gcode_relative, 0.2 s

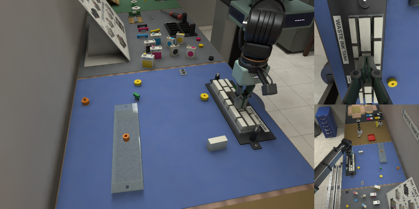R 661 -420 52, 0 0 -100, 0 -100 0, 2. Base. Camera 1093 -733 480, -74 11 -66, 17 98 -2

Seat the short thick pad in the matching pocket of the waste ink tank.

G91 G1 X0.0 Y0.0 Z0.0 A0.0 B0.0 C0.0 S15.0
